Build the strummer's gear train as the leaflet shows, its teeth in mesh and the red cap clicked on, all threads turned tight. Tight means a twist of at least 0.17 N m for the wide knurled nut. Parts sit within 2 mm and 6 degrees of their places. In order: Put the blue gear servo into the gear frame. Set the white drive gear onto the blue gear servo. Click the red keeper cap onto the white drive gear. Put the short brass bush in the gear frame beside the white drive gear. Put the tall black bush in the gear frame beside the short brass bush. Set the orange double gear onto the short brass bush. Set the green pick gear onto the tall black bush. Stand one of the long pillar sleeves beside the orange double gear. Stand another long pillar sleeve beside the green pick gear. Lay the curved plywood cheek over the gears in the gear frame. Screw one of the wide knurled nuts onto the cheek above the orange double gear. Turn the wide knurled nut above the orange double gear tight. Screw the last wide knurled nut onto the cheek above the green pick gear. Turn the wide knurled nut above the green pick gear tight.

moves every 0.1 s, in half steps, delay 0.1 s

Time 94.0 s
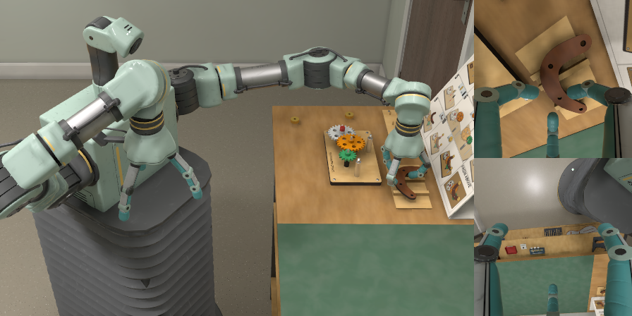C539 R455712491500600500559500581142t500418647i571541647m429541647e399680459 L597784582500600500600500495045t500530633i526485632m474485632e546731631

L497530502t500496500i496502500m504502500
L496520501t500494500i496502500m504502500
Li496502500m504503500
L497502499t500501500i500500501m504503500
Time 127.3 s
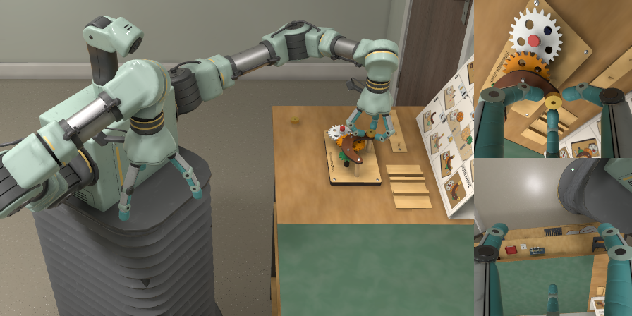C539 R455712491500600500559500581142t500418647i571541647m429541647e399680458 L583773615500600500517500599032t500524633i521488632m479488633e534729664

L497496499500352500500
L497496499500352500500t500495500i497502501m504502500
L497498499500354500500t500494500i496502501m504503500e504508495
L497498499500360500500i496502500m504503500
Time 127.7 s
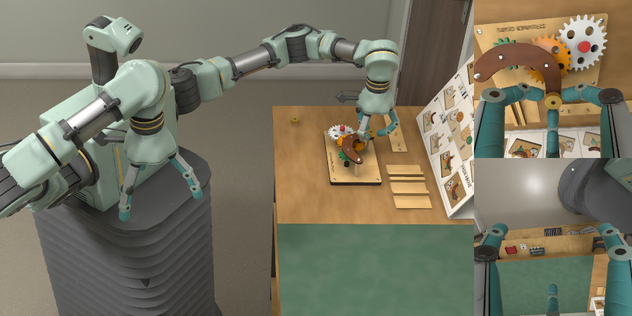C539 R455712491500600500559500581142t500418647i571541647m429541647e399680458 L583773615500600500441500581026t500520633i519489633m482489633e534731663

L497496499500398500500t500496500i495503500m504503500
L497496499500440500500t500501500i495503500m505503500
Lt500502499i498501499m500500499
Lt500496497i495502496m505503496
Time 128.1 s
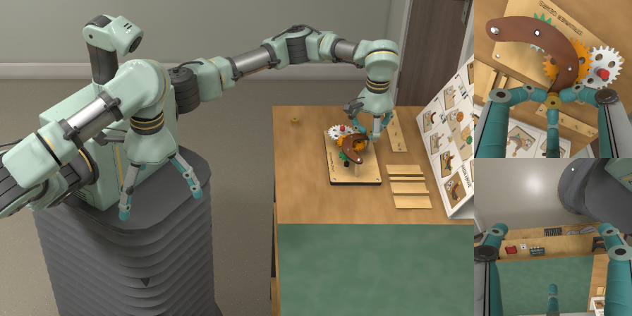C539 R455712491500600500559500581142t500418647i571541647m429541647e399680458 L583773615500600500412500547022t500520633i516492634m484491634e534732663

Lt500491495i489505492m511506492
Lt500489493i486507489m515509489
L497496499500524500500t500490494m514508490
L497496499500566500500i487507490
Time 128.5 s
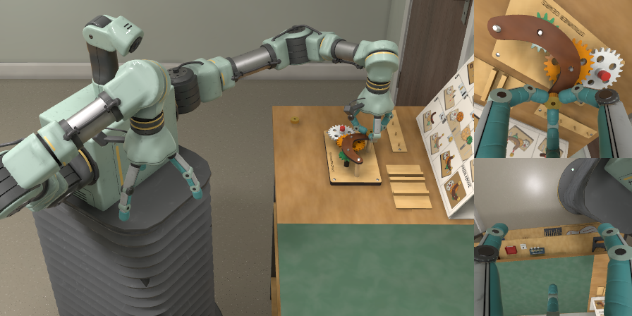C539 R455712491500600500559500581142t500418647i571541647m429541647e399680458 L583774615500600500412500548018t500517632i515493632m485491632e534732663

L497494499500608500500i487506491
L497494499500634500500
L497494499500644500500
L497494499500646500500
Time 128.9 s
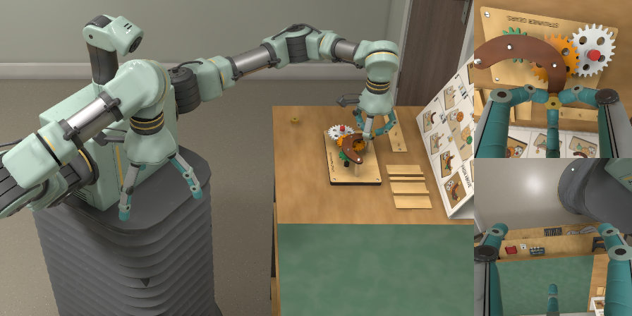C539 R455712491500600500559500581142t500418647i571541647m429541647e399680458 L583774615500600500457500590018t500517632i515493632m485491632e534730663

L497494499500648500500
L497494499500648500500
L497494499500648500500
L497494499500646500500
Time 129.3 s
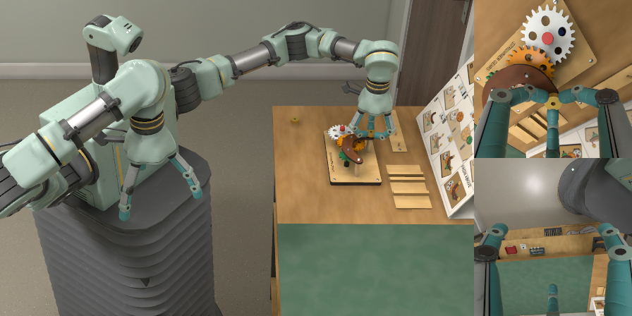C539 R455712491500600500559500581142t500418647i571541647m429541647e399680458 L583774615500600500535500594018t500517632i515493632m485491632e534729664

L497496499500646500500
L497496499500646500500
L496496498500648500500
L496494498500648500500
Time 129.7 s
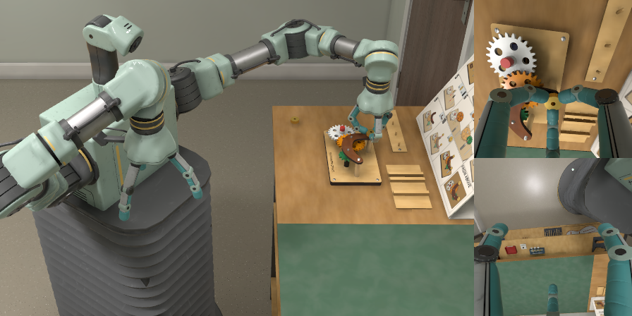C539 R455712491500600500559500581142t500418647i571541647m429541647e399680458 L583774615500600500591500541018t500517632i515493632m485491632e533727664

L496494498500648500500
L496494498500648500500e499484496
L496496498500648500500
L496496498500648500500i486505491
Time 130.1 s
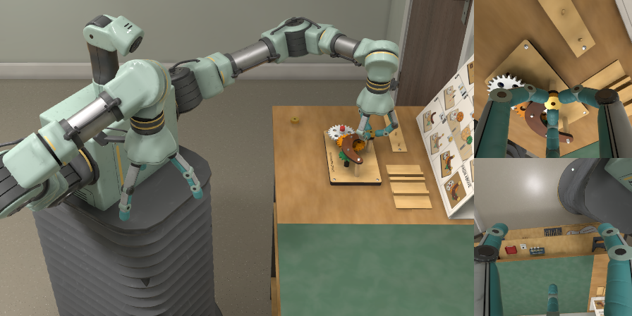C539 R455712491500600500559500581142t500418647i571541647m429541647e399680458 L583774615500600500593500463018t500517632i515493632m485491632e533725664

L496496498500646500500
L496496498500646500500
L494496499500648500500
L494496499500648500500
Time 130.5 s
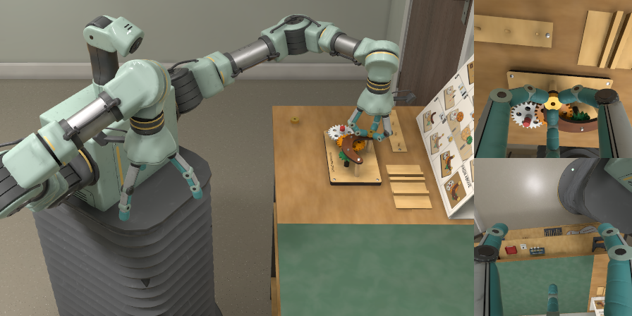C539 R455712491500600500559500581142t500418647i571541647m429541647e399680458 L583774615500600500539500408018t500517632i514493632m485491632e533723664

L494496499500648500500
L494496499500648500500
L494496499500646500500e498484497
L494496499500646500500
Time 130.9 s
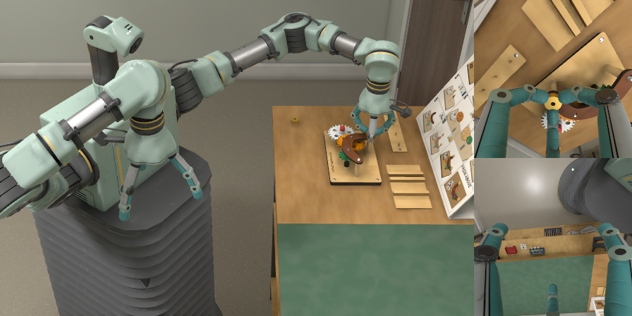C539 R455712491500600500559500581142t500418647i571541647m429541647e399680458 L583774615500600500461500408018t500517632i514492632m485491632e532722664

L496496501500646500500
L496496501500648500500
L496496501500624500500t500496498i493503496m508504496
L496496501500584500500t500500499i499500500m501500500
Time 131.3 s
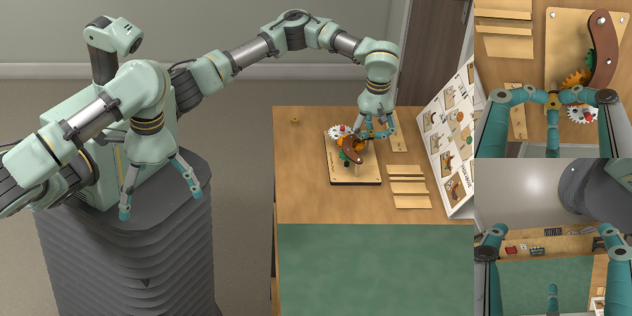C539 R455712491500600500559500581142t500418647i571541647m429541647e399680458 L583774615500600500407500462018t500517632i515492632m485491632e532720664

Lt500502500i501499500m499500500
Lt500503500i502499500m498499500
Lt500504500i503499499m497499499
Lt500504500i504498500m496498500
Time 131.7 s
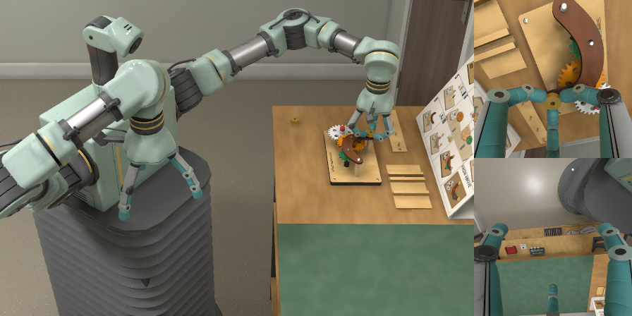C539 R455712491500600500559500581142t500418647i571541647m429541647e399680458 L583774615500600500402500480024t500520632i517491632m483490632e532719664

Li504497500
hold
L497496499499492498500i501499500
L497496499499456498500t500501501
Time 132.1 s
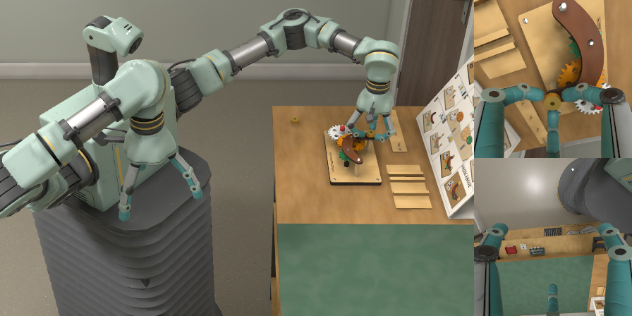C539 R455712491500600500559500581142t500418647i571541647m429541647e399680458 L583774615500600500402500479031t500523632i521488632m480488633e532719664

L497496499500412500500
L497496499500378500500
L497496499500360500500
L497496499500354500500
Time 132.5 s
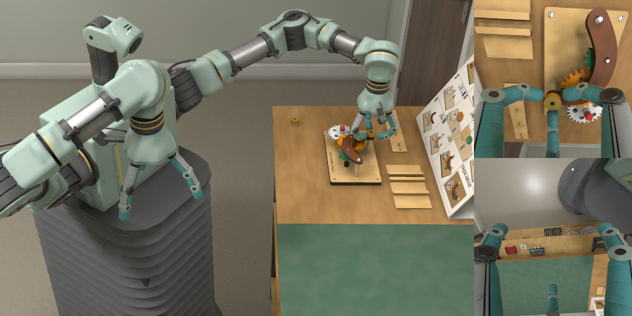C539 R455712491500600500559500581142t500418647i571541647m429541647e399680458 L583774615500600500427500432032t500524633i521488632m479488633e532721664

L497496499500352500500
L497496499500352500500
L497496499500354500500
L497496499500354500500e504502495
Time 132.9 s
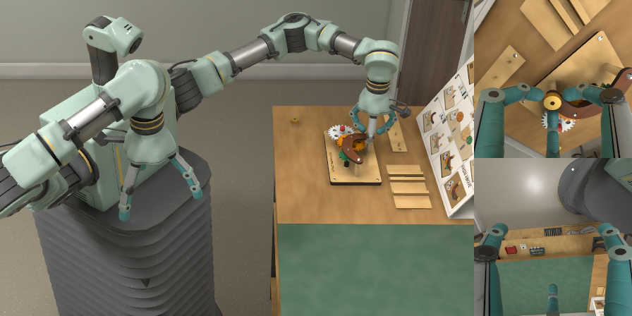C539 R455712491500600500559500581142t500418647i571541647m429541647e399680458 L583774615500600500498500400032t500524633i521488632m479488633e532723664

L497496499500354500500
L497496499500352500500
L497496499500352500500
L496498501500352500500
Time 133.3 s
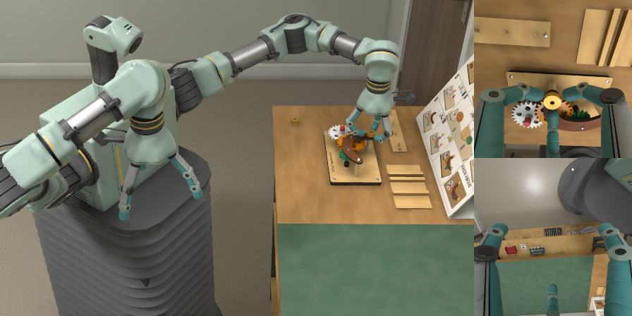C539 R455712491500600500559500581142t500418647i571541647m429541647e399680458 L583773615500600500570500429032t500524633i521488632m479488633e533724664

L497498499500352500500
L497496499500352500500
L497496499500352500500
L498496501500354500500
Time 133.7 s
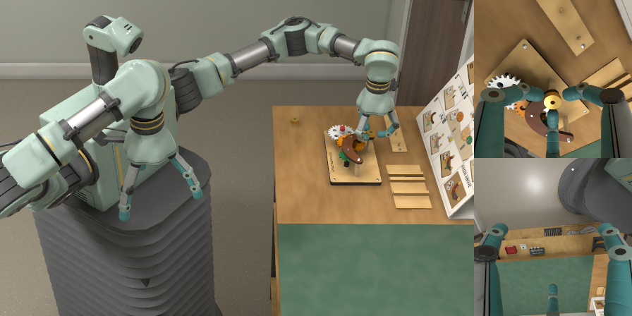C539 R455712491500600500559500581142t500418647i571541647m429541647e399680458 L583774615500600499600500501032t500524633i521488632m479488633e533726664

L496496501500354500500
L497498499500354500500
L497498499501352502500
L497496499501352502500
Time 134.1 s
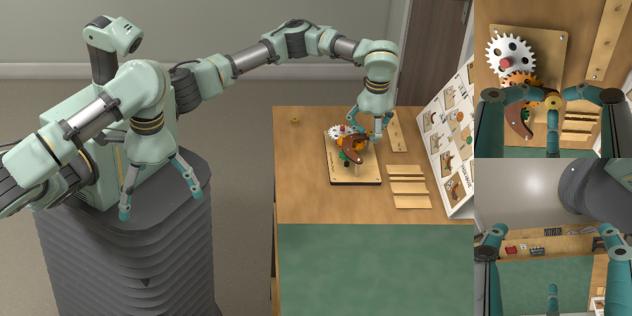C539 R455712491500600500559500581142t500418647i571541647m429541647e399680458 L583774615500600500570500572032t500524633i521488632m479488633e533728664

L497496499500352500500
L497496499500352500500
L497496499500352500500
L496498501500352500500e504506495
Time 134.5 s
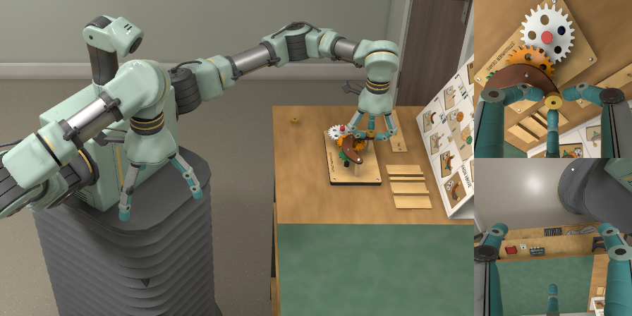C539 R455712491500600500559500581142t500418647i571541647m429541647e399680458 L583773615500600500496500600032t500524633i521488632m479488633e534730664

L497496499500354500500t500495500i497502500m504502500
L497496499500354500500i496502500m504503500
L497496499500360500500t500495500i496502500m504503500
L497498499500396500500t500496500i496502500m504503500
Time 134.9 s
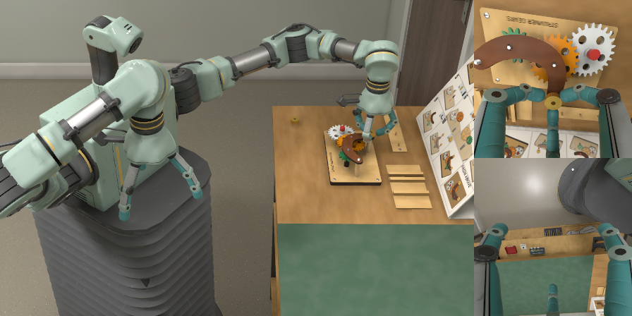C539 R455712491500600500559500581142t500418647i571541647m429541647e399680458 L583773615500600500426500568024t500519633i517490632m483490633e534731663

Lt500501500i496502501m501500500
Li496502500
L497496499t500495497i494503496m507504496
Lt500490494i489506491m513508491
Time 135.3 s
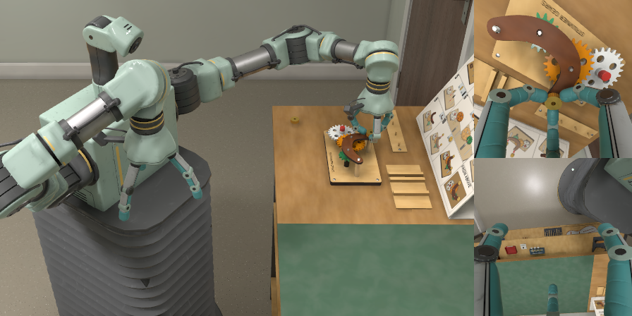C539 R455712491500600500559500581142t500418647i571541647m429541647e399680458 L583774615500600500411500547021t500519633i515492633m484490633e534732663

hold
Lt500492495i488506492m513508491
L497494499500506500500
L497494499500544500500
L497494499500588500500
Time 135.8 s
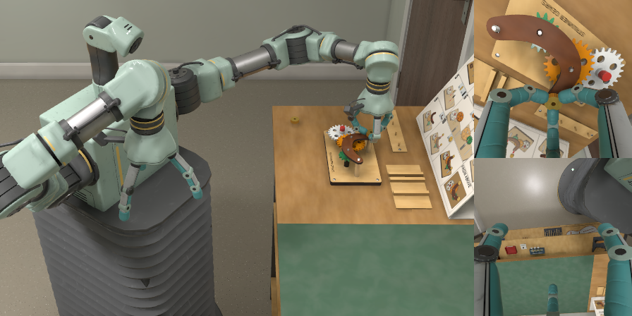C539 R455712491500600500559500581142t500418647i571541647m429541647e399680458 L583774615500600500412500548018t500517632i514493632m485491632e534732663

L498496501499624498500
L498496501499640498500
L498496501500644500500t500491494i487506491m515508490
L498496501500646500500t500489493i486507489m516509488
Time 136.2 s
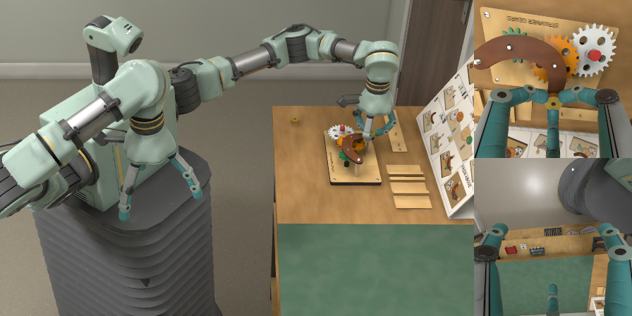C539 R455712491500600500559500581142t500418647i571541647m429541647e399680458 L583774615500600500457500590018t500517632i514493632m485491632e534730664

L497496499500648500500t500488492i484508488m518510486
L497496499500648500500
L497494499500648500500
L499494498500648500500
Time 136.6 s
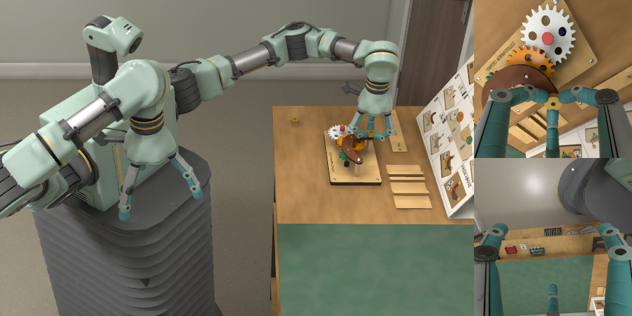C539 R455712491500600500559500581142t500418647i571541647m429541647e399680458 L583774615500600500534500594017t500517631i514493631m485491632e533729664

L499494498500648500500
L498494497499648498500
L496494498499646498500
L496494498499646498500e497482499
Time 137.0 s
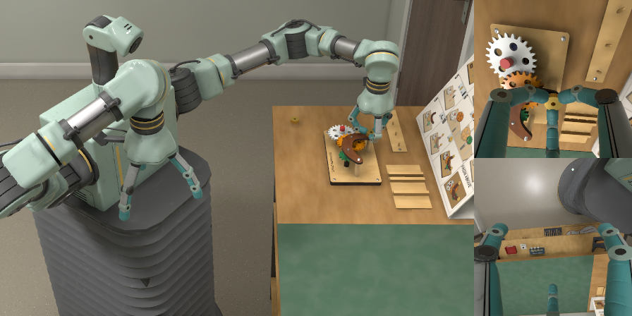C539 R455712491500600500559500581142t500418647i571541647m429541647e399680458 L583774615500600500591500541017t500517631i515493631m486491632e533727664

L496494498500646500500i483506488
L496494498502648499500
L496494498500648500500
L496496498500648500500
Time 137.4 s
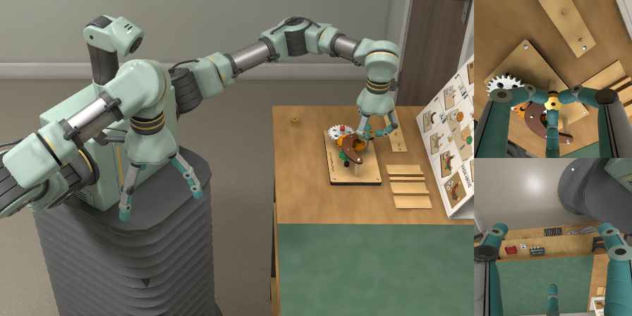C539 R455712491500600500559500581142t500418647i571541647m429541647e399680458 L583774615500600500593500463017t500517631i514493631m485491632e533724664

L496496498500648500500
L496496498500648500500
L494494499500648500500
L494496499500648500500
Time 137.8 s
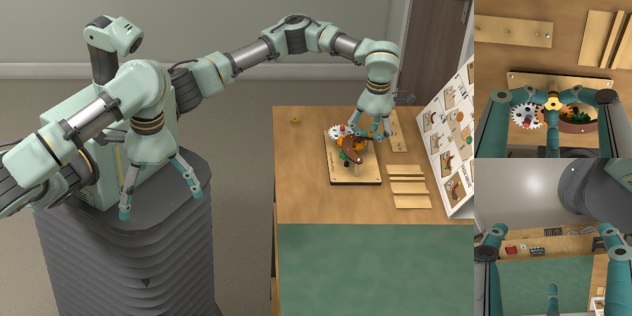C539 R455712491500600500559500581142t500418647i571541647m429541647e399680458 L583774615500600500538500408017t500517631i514492631m485491632e533723664

L494494499500648500500
L494496499499648498500
L494496499499648498500
L496496501499648498500i486511489m520507486
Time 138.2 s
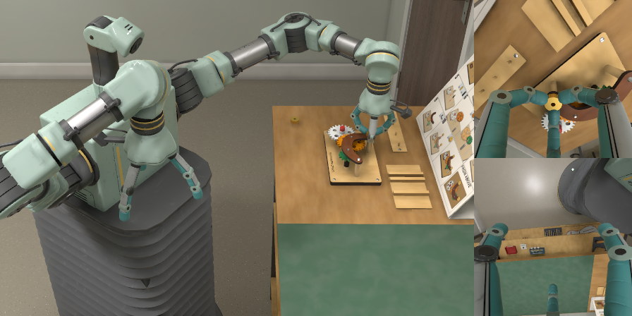C539 R455712491500600500559500581142t500418647i571541647m429541647e399680458 L583774615500600500461500408017t500516631i512489631m484494632e532722664

L497496499500648500500
L497494499500640500500i489516488m521500487
L499494498500604500500e500484493
Li490519488m522497487
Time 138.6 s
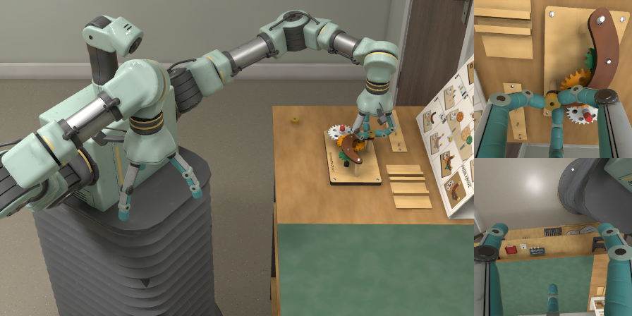C539 R455712491500600500559500581142t500418647i571541647m429541647e399680458 L582774615500600500408500462017t500516631i510485631m484499631e532720664

L499494498
Li491521488m522496487
Li492521488m522495487
hold
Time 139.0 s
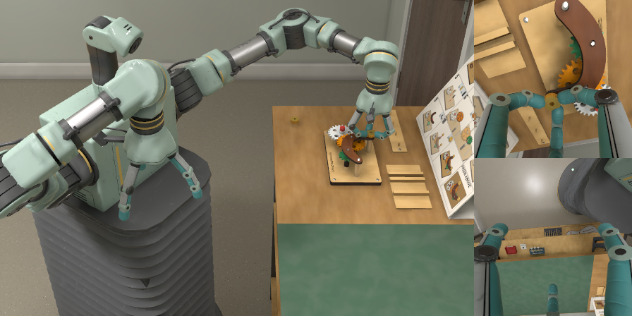C539 R455712491500600500559500581142t500418647i571541647m429541647e399680458 L582774615500600500402500478017t500516631i510485631m484499631e532720664

Lt500495497i495511495m511501494
Lt500499500i499500500m500501500
Lt500501500i501499500m499499500
Lt500502500i503499500m499497500
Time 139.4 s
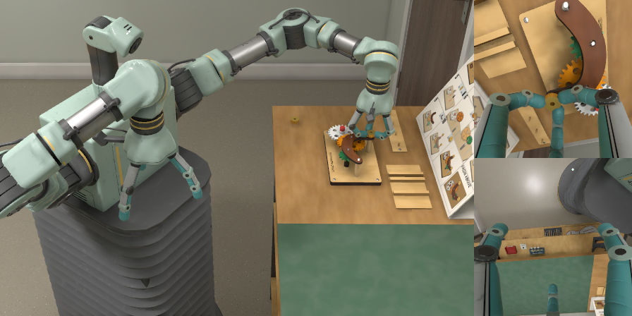C539 R455712491500600500559500581142t500418647i571541647m429541647e399680458 L583774615500600500402500478020t500517632i509484631m482500632e532719664

Lt500504499i504499500m499497499
Lt500506500i507500500m497495499
Li507502501m496494500
Lt500502501i506503501m499491501
